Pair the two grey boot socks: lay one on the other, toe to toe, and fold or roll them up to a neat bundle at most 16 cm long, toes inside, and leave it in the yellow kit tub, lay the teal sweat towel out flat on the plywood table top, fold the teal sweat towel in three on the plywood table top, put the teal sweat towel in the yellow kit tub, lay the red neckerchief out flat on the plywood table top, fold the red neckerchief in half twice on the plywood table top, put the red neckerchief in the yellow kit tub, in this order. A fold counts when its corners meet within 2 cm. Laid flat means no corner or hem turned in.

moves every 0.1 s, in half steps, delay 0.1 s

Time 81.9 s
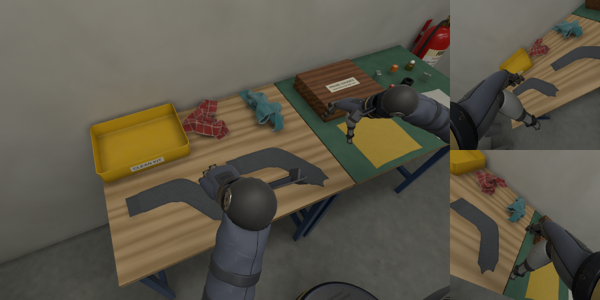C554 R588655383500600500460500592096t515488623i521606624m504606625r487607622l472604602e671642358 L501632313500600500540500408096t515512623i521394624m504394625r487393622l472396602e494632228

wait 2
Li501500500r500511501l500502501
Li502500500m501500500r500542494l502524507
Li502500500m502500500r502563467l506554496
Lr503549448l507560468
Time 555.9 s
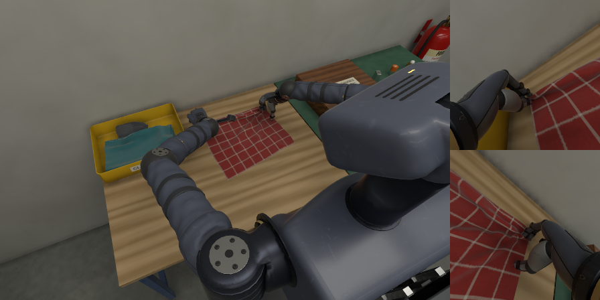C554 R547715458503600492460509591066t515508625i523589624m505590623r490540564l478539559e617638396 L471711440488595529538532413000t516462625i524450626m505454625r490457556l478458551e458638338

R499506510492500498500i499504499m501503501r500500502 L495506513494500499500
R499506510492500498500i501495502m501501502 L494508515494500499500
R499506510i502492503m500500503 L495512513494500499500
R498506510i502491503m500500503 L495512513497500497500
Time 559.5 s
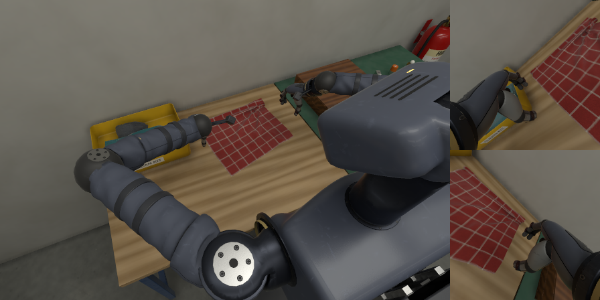C554 R568687438499600502446498584062t515509625i523585625m506586626r490540566l478539559e655624383 L477687400498600506525506403062t515492625i524415625m506415625r490459566l478461559e432612316

R509496488 L505496481
R502500499498498500500 L501500494499502498500
R500500502
hold
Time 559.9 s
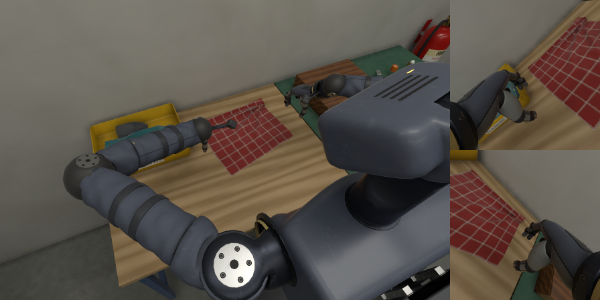C554 R570686436498600503445497583062t515509625i523585625m506586626r490540566l478539559e656624381 L478686396499600504524504403062t515492625i524415625m506415625r490459566l478461559e431612314

Rt500502500i500498501m500497500 Lt500497500i500504500m500504500
R500502498500494500500t500504500i500497501r500500499 L502502499500504500500t500496500
R498504500500488500500t500502499i500498500r501500500 L506502500500510500500
R497506497500478500500t500504500i500498500m500498499 L511504499500520502500t500497500
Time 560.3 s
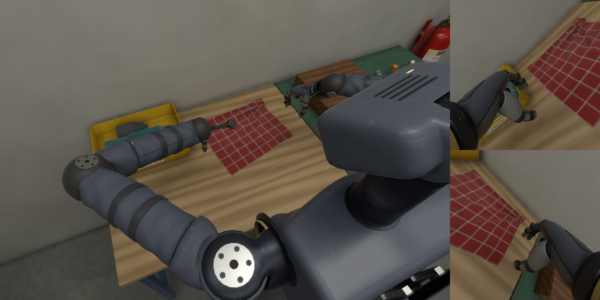C554 R569686436498600503442497581057t516511625i523583626m506584626r490540566l478539559e657624381 L478686396500600504521504402056t515490625i524418625m506418625r490459566l478461559e431612314

R495506497500470500500t499499500i501500500m500499500 L515504498500526500500t500493499i500504499m500504499r500500498l500500499e497490495
R495508497502466500500r499500500 L518504494500530500500t500499500i500501500m500501500r500501500l501500500
R495508497502464500500i500501500 L518502494500532500500i500499500m500499500r500500501
R495510495500462500500 L518504494500534500500r500500501l500500501
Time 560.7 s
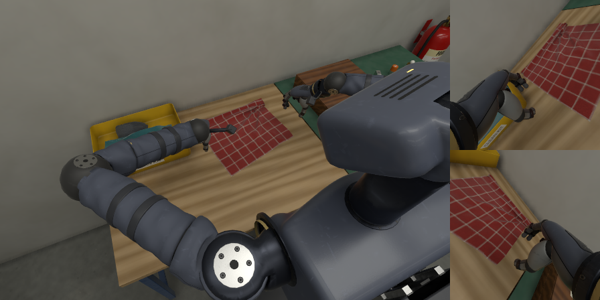C554 R568688435498600503426496567056t515511624i524582626m506583626r490540566l478539559e657623381 L481687395500600504502504400050t515486624i524420625m506420625r490460565l479461559e430610313

R493508496500462500500 L517504496500534500500
R493510496500462500500 L519504497500534500500
R495510497500462500500 L519506497500532500500
R495510497500462500500 L517508496500532500500e506480508
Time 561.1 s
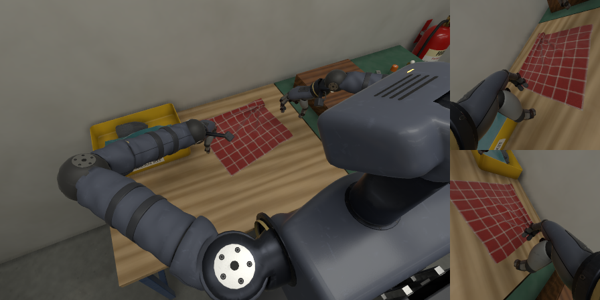C554 R567690434497600502410497544057t515511624i524583626m506583626r490540566l478539559e655624382 L485688394500600504477503403053t515487625i524419625m506419625r490460566l478461560e431608314

R495510497500462500500 L517508496499532498500
R495510497500462500500 L517508496499532498500
R495510497500460500500 L516510496500532500500e509494513
R495510497500462500500 L516510496502532500500e506508510
